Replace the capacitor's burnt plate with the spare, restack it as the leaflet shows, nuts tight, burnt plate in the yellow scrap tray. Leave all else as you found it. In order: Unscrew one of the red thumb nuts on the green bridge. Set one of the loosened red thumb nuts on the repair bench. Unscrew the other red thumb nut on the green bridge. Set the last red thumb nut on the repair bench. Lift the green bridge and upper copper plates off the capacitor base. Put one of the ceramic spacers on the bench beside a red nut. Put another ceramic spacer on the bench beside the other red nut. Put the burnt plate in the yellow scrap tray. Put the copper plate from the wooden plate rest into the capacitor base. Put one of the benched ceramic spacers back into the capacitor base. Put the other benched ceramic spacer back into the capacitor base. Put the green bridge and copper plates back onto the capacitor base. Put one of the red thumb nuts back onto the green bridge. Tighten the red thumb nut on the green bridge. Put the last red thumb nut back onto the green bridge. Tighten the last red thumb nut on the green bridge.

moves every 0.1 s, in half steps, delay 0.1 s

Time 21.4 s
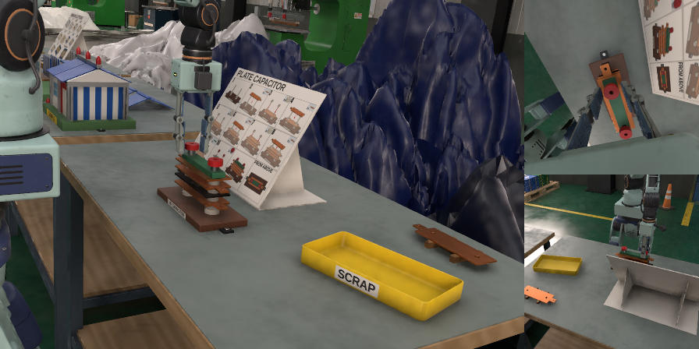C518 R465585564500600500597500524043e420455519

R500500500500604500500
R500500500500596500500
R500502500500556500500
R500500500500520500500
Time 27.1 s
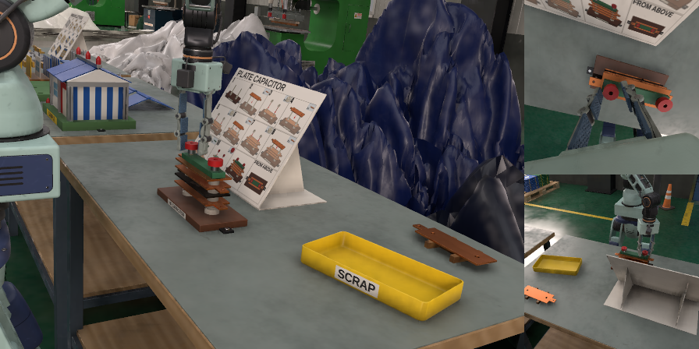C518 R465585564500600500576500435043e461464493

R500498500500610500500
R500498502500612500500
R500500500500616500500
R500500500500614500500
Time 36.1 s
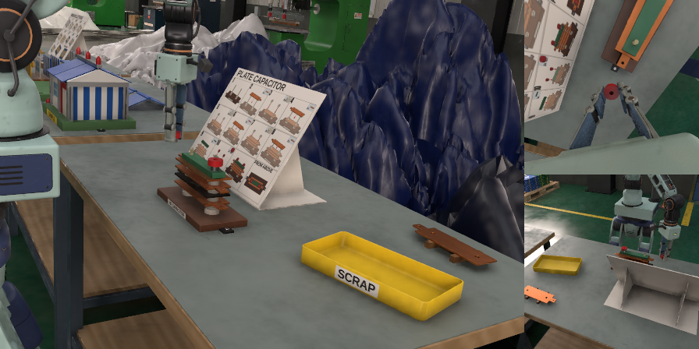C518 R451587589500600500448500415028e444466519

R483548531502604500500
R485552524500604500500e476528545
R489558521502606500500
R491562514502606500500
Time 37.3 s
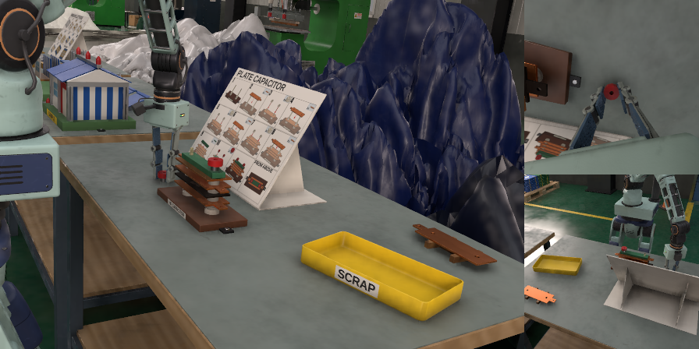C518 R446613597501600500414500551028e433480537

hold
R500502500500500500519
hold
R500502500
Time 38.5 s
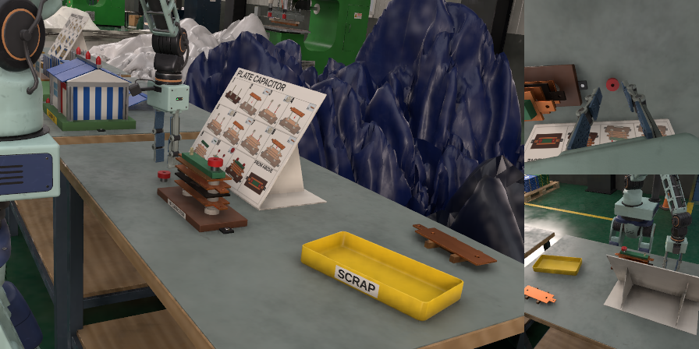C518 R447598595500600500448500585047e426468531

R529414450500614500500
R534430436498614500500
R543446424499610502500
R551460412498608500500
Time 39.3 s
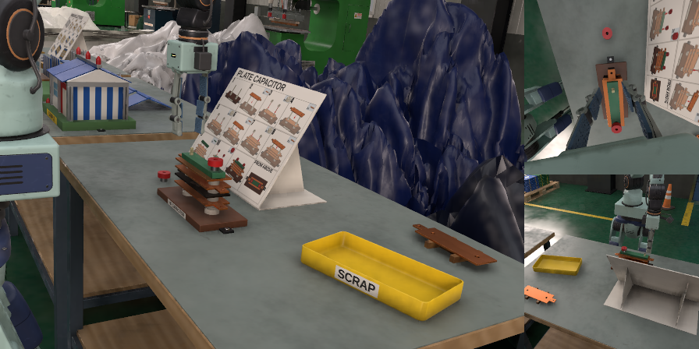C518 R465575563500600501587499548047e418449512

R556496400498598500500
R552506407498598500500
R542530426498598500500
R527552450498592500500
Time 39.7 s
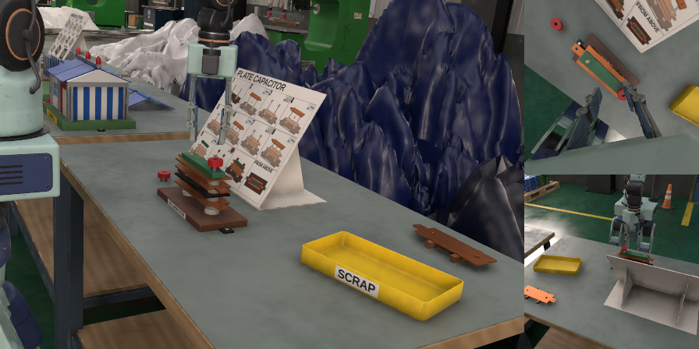C518 R477575543500600501597500477047e420448510

R513554476498566499500
R504542491500538498500
R501524498500518498500
hold
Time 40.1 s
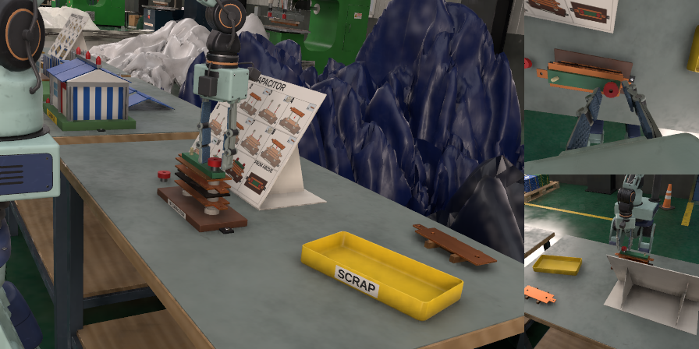C518 R480586538500600500579500438047e423453516

R500500502500500500500
hold
R500500500500500500460
R498500500500500500460
R498498500500498500460
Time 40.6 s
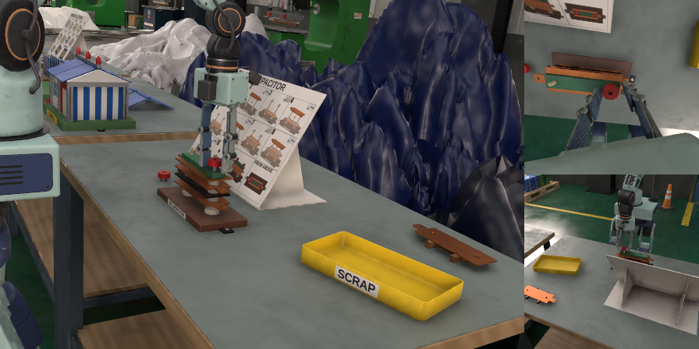C518 R480586538500600500578500437047e423453516

hold
R500500500500500500500
hold
R500500500500500500461
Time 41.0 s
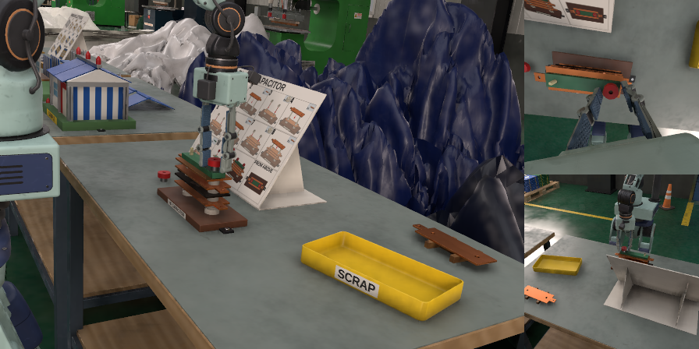C518 R480586538500600500578500438033e423453516

hold
hold
hold
R502500500500494500500
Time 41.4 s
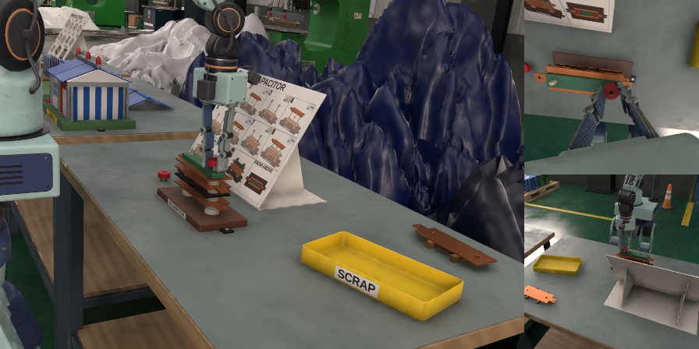C518 R479586538500600500578500438028e423453516

R502500500500462500500
R502500500500424500500
R502500500500400500500
R502500500500392500500
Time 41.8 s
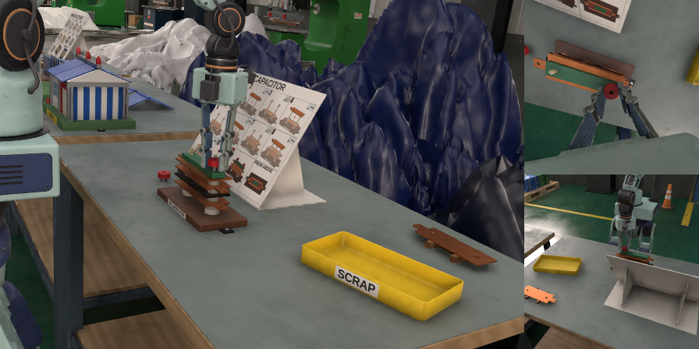C518 R479586538500600500596500472028e426451512

R502500500500390500500
R500500500500386498500
R500500500500390498500
R498500500500390498500
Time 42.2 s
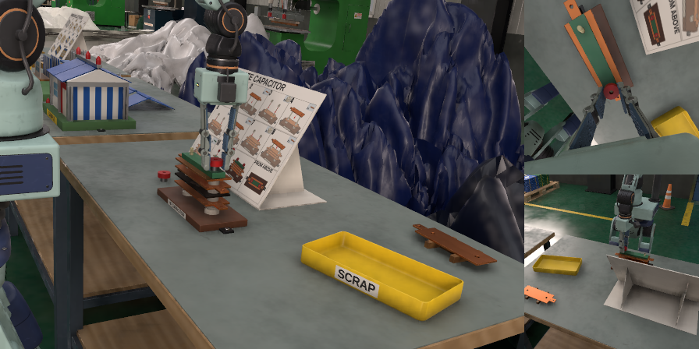C518 R480586538500600500586500551028e431450507

R498500500500388498500
R498500500500390498500
R498500499500390498500
R498498499500388498500
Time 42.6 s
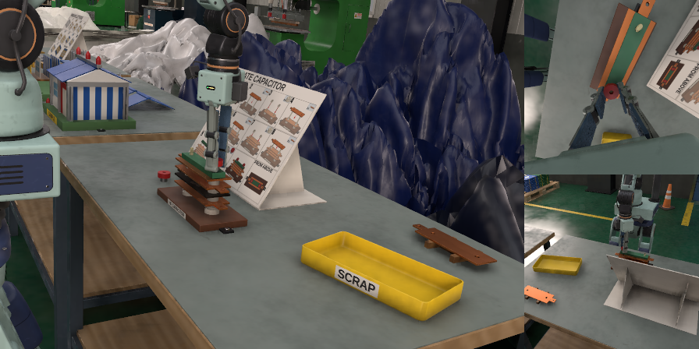C518 R480586538500600500519500598028e436449501

R498498499500390500500
R498498499500390500500
R497498497500388498500
R497498497500388498500
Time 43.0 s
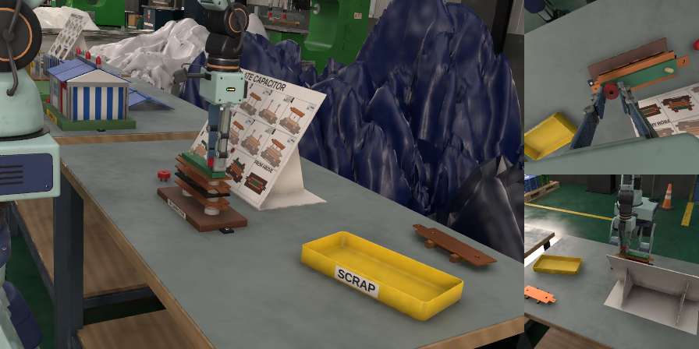C518 R480586539500600500441500581028e440449496

R497498497498388499500
R497498497498390499500
R499498496498388499500
R499498496500388498500
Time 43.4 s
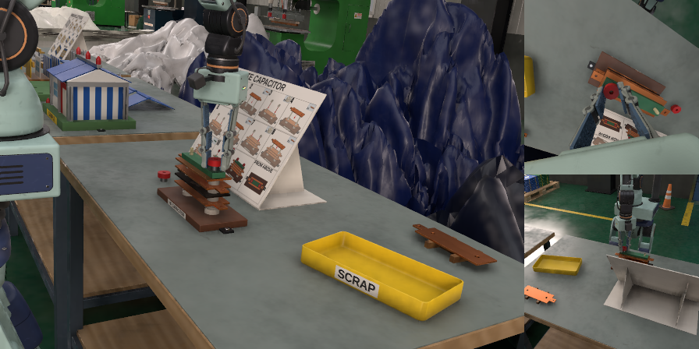C518 R480586539499600500401499511028e445450491

R499498496500388498500
R499498496500390498500
R501498496500388498500
R501498498500388498500
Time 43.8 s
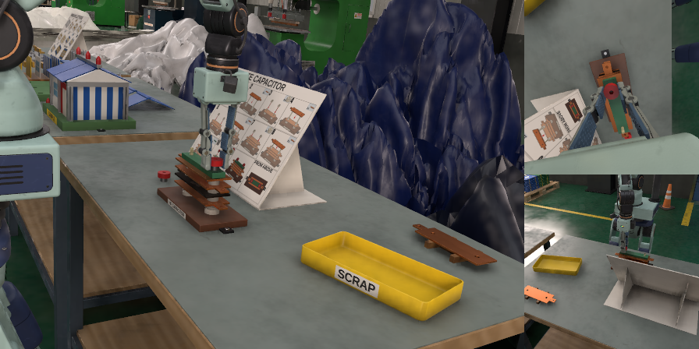C518 R479586539499600500425499433028e450452486

R501498498500388498500
R501498498500390498500
R502498500501388498500
R502498500501390498500
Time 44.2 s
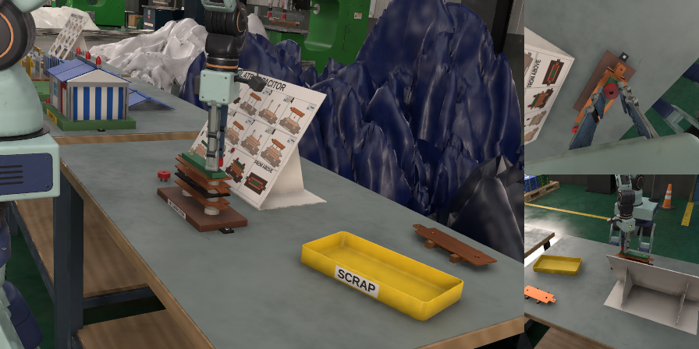C518 R479585539499600499500499400028e456455480

R502498500501398498500
R502498501501408498500
R502498501501444498500
hold
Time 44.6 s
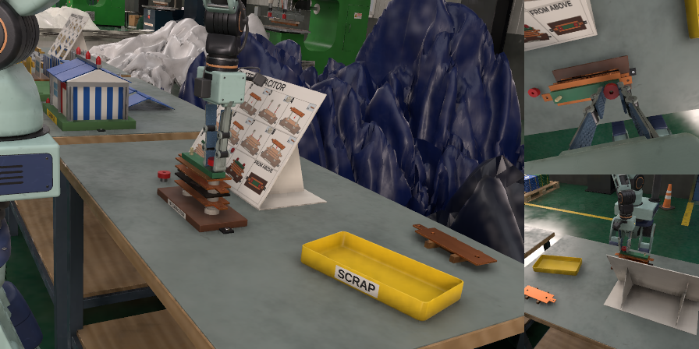C518 R479585538499600499565500424028e460458475

hold
hold
R500498502502500500515
hold
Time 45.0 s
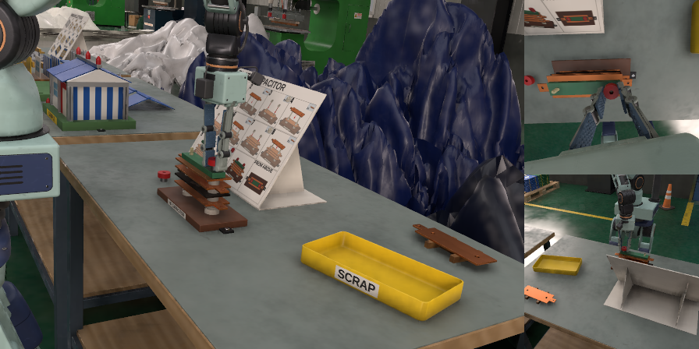C518 R479585538500600499568500427028e460458475

R500500500
hold
R498502500500524500500
R498500500500564500500
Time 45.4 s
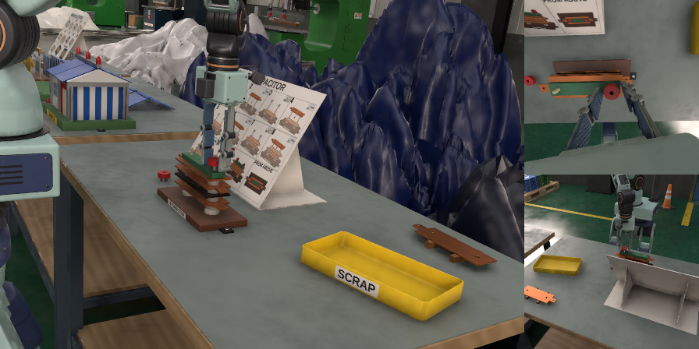C518 R480585539500600500567500425043e460457476

R500500500500596500500
R500500500500612500500
R500500500500616500500
R500498500500620500500
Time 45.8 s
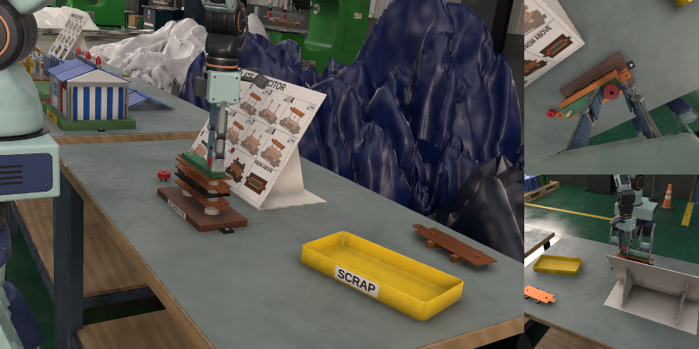C518 R480585538500600500500500400043e454453482

R500498500500618500500
R500500500500616500500
R500500502500620500500
R500500500500618500500
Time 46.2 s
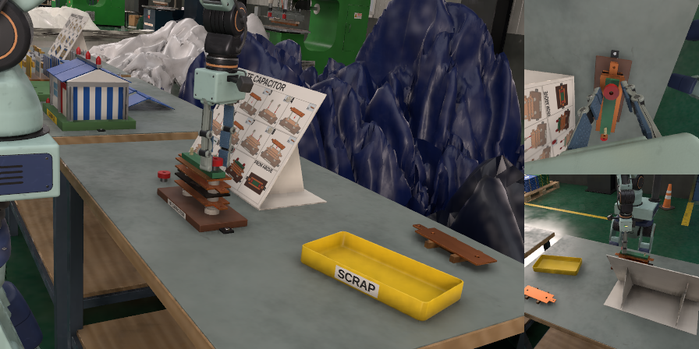C518 R480585539500600500423500436043e448451488

R500500500500618500500
R500500500500618500500
R500500500500618500500
R500500500500618500500
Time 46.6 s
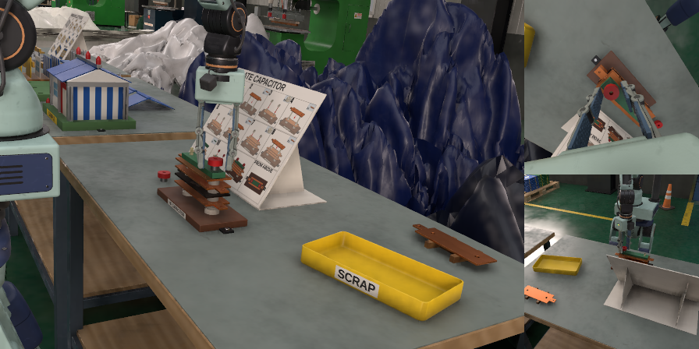C518 R480585539500600500402500521043e442450494

R500500500500618500500
R500500500500618500500
R500500500500618500500
R500500500502616500500
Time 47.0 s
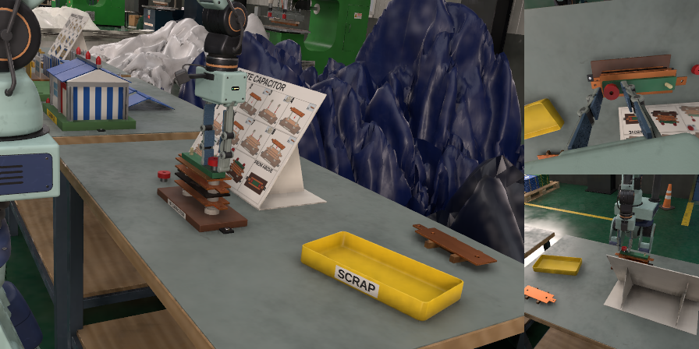C518 R480585539500600500454500589043e437449499

R500500500502618500500
R500500500500618500500
R500500500500616500500
R500500500500618500500
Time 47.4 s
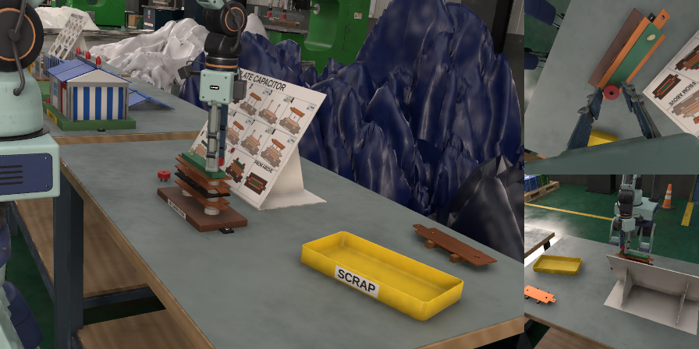C518 R480585539500600500540500592043e432450505

R500500498500620500500
R500500500500618500500
R500500500502616500500
R500500500502616500500e480506521
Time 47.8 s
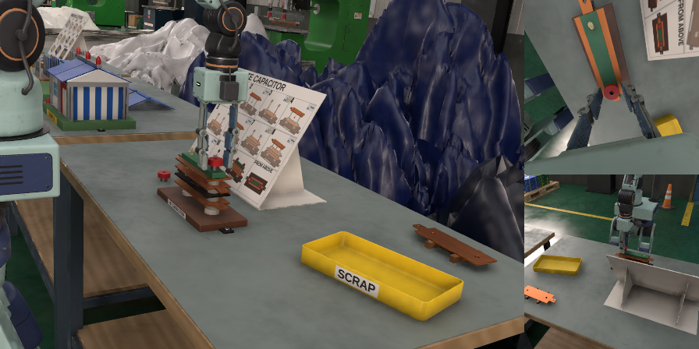C518 R480585539500600500596500526043e427451510

R500500500500620500500
R500500500500622500500
R500502500500616500500
R500502498500608500500
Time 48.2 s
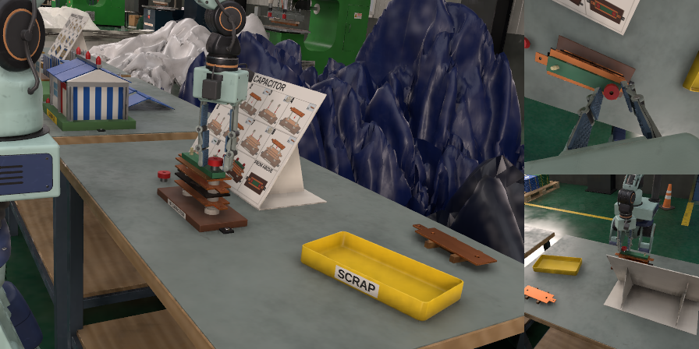C518 R480585539500600500581500442043e422453516

R500500500500580500500
R500500502500538500500
hold
R500500500
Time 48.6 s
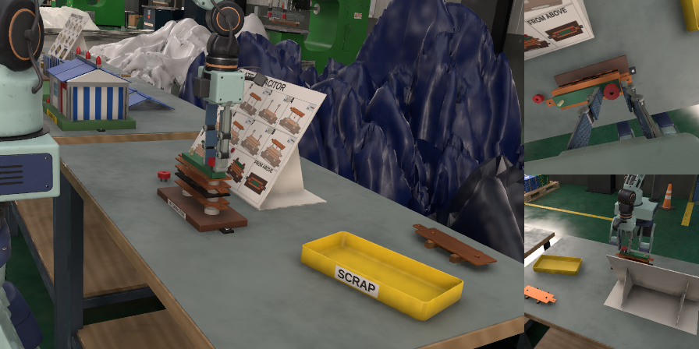C518 R480585539500600500546500411043e420454519

hold
hold
R500500500500500500460
R500500500500500500460
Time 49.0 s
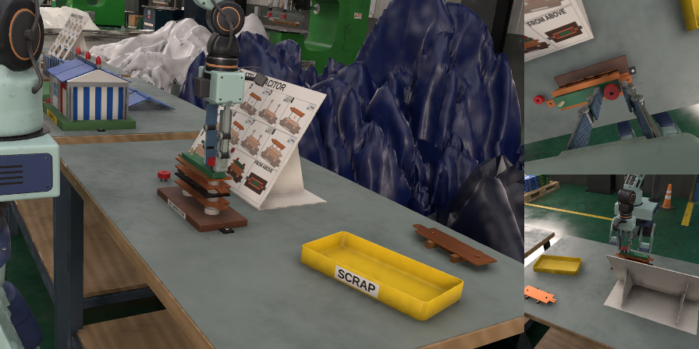C518 R480585539500600500546500411041e420454519

R500500500500500500460
R500500500500500500468
hold
hold
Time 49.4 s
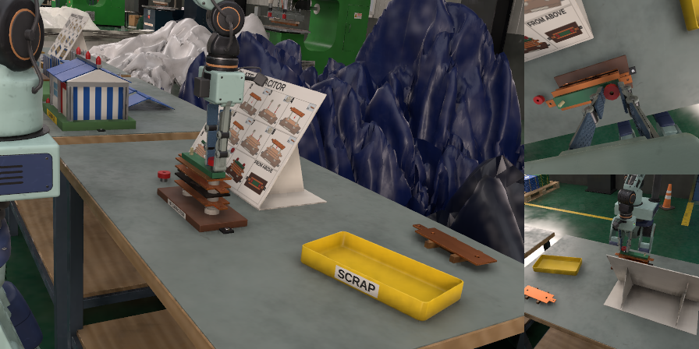C518 R480585539500600500546500411030e420454519

R500500500500492500500
R500500500500458500500
R500500500500420500500
R500500498500394500500
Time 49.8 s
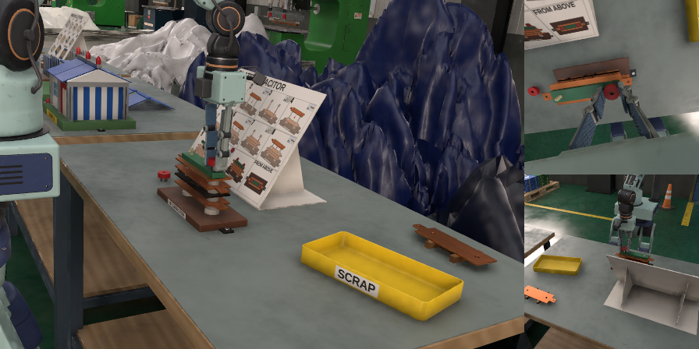C518 R480585539500600500571500429030e422453517

R500500498500384500500
R500500498498382499500
R500500498498384499500
R500500498500380500500
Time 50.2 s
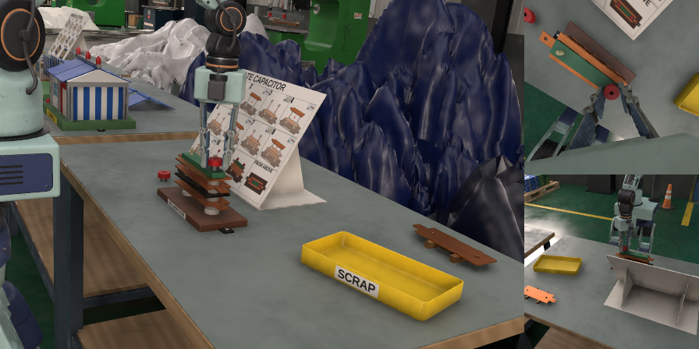C518 R480585539500600500600500509030e427451511

R500500498500380500500
R500500498500382500500
R500500500500384500500
R500500500500382500500
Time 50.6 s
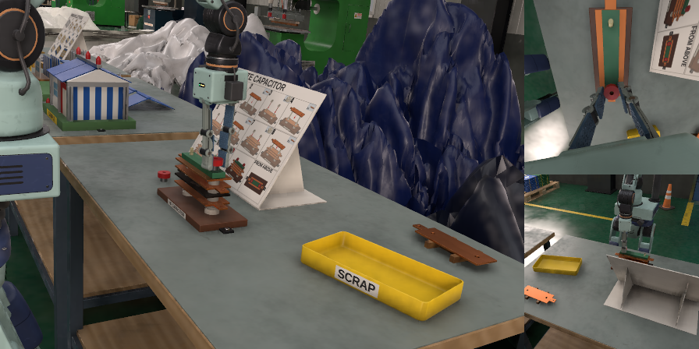C518 R480585539500600500556500583030e432450505

R500500500500380500500
R500500500500382500500
R500500500500382500500
R500500500500380498500
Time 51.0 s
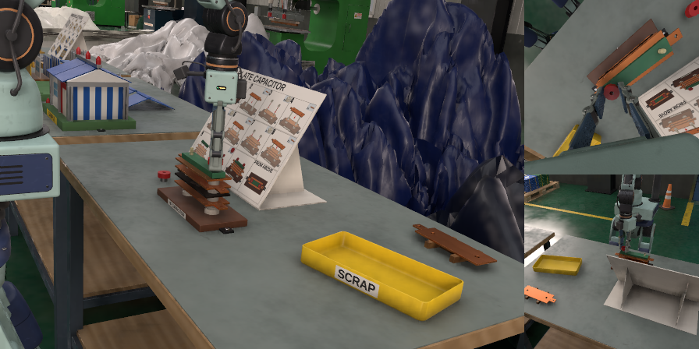C518 R480585538500600500471500596030e437449499

R500500500500380498500
R500500500498382500500
R500500500498382500500
R500500500500382498500
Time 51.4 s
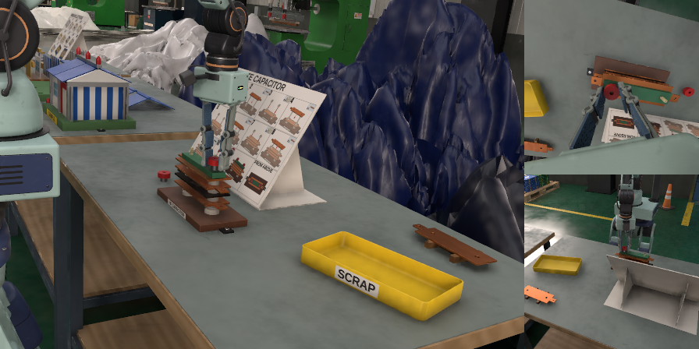C518 R480585538500600500407500537030e442450494

R500500500500380498500
R500500500500382498500
R498500500500380498500
R498500500500382498500
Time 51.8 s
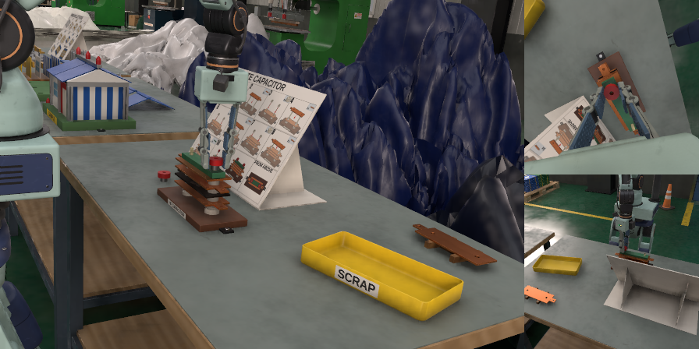C518 R480585538500600500413500450030e447451488

R498500500500382498500
R498500499500382500500
R498500499500382500500
R498500499500382500500
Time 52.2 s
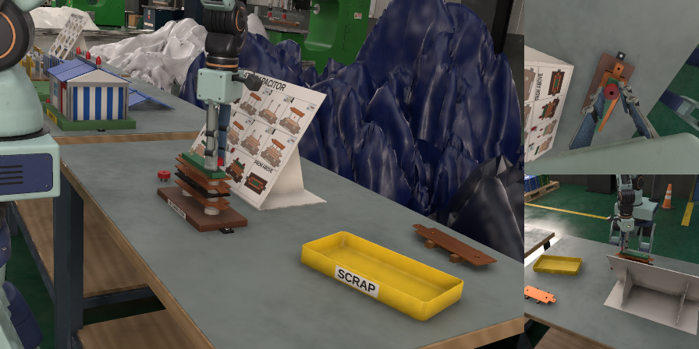C518 R480585539500600500484500401030e453453482

R498500499500384500500
R498500499500390500500
R498500499500404500500
R498500499500442500500
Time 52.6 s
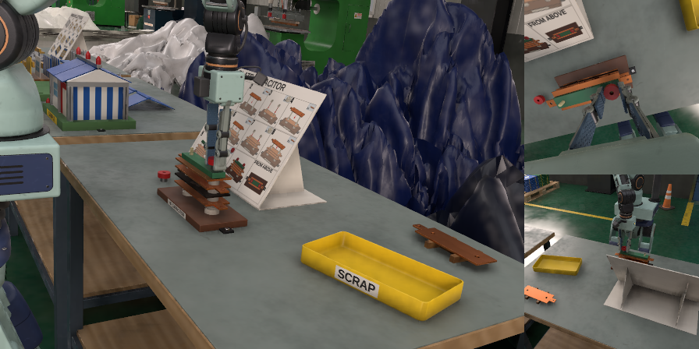C518 R480585539500600500560500420030e459456476

R498500499500478500500
hold
hold
R498500499498502500513
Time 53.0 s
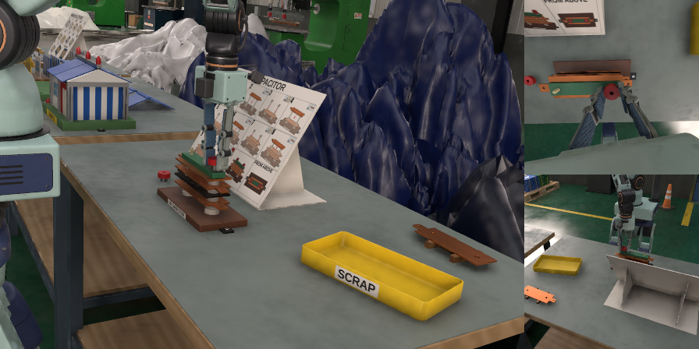C518 R480585539500600500568500427030e460457475

hold
R498500499500502500500
hold
R502500500500508500500
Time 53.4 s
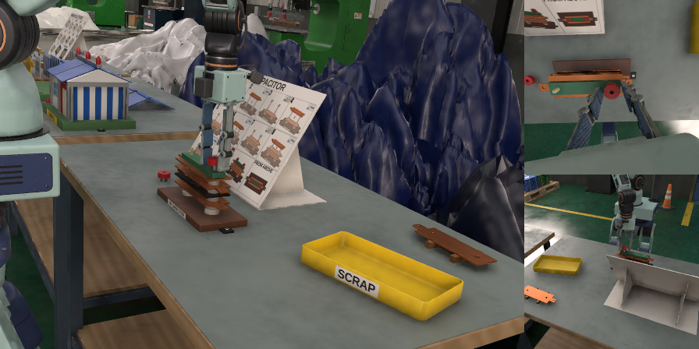C518 R479585538500600500568500426043e459457475

R502500500500542500500
R500500500500580500500
R499500502500604500500
R500500502500618500500
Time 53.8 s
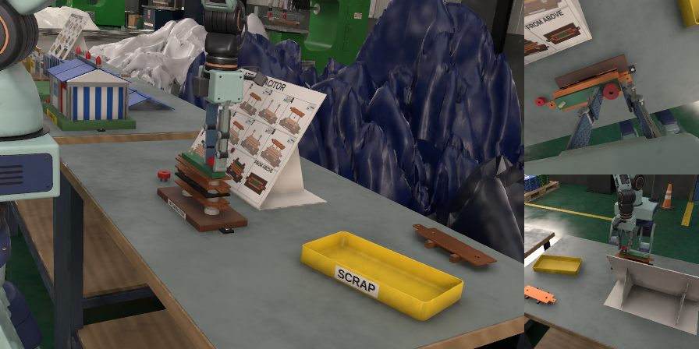C518 R479585538500600500523500403043e456454479

R500500500502618500500
R500500500502618500500
R500500500500620500500
R502498500500620500500
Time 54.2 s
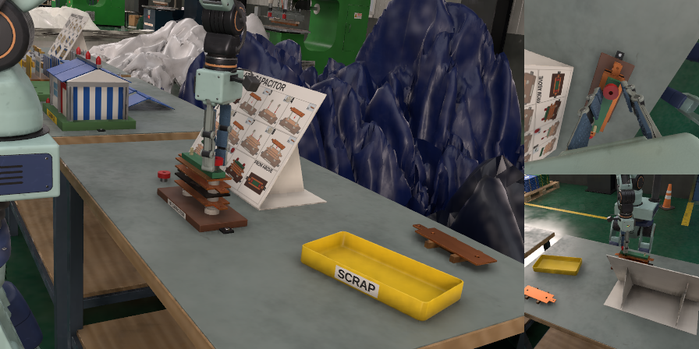C518 R479585538500600500438500421043e449451486

R500500500500618500500
R500500500500618500500
R500500500500618500500
R500500500502620500500
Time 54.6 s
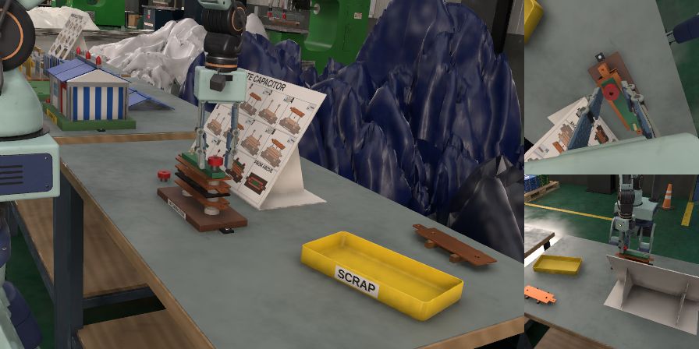C518 R480585538500600500400500499043e444450492

R500500500502616500500
R500500500500618502500
R500500500500618502500
R500500500500616500500
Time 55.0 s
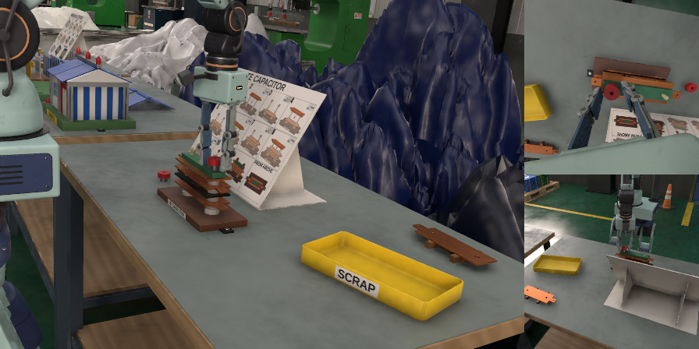C518 R480585538500600500436500577043e439449497

R500500500500618500500
R500500500500620500500
R500500500500618500500
R500500500500618500500
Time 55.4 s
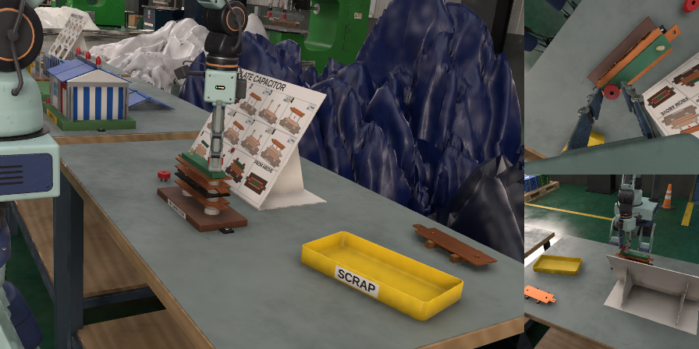C518 R480585538500600500519500598043e434449502

R500500500500618500500
R500500500500616500500
R500500500500618500500
R500500500502620500500
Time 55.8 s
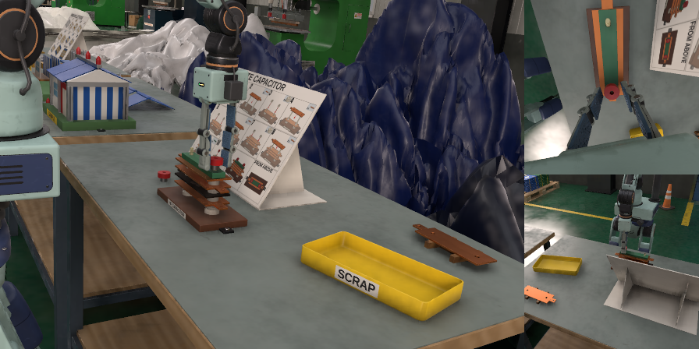C518 R480585538500600500588500547043e429450508

R500500500500618500500
R500500500500618500500
R500500502500618500500
R500502500500616500500
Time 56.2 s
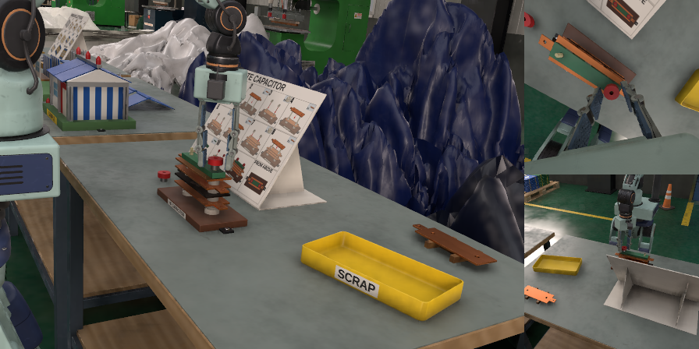C518 R480585539500600500592500461043e424452514

R500502500500610500500
R500500500500596500500
R500500498500558500500e479512524
R500500500500522500500
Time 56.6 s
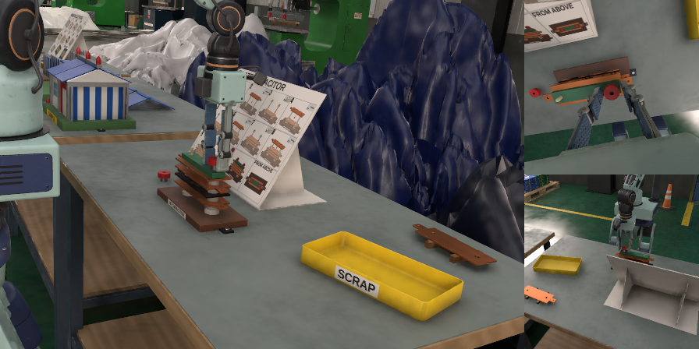C518 R480585538500600500548500412043e419455520

hold
hold
R500500500500500498460
R500500500500500500460
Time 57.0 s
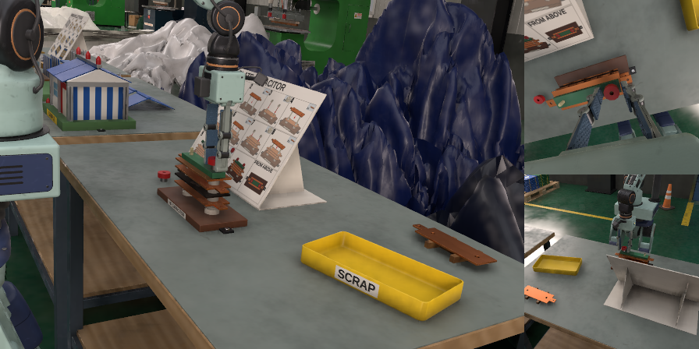C518 R480585539500600500546500411042e418455520

R500500500500500500460
R500500500500500500466
R500500500
hold
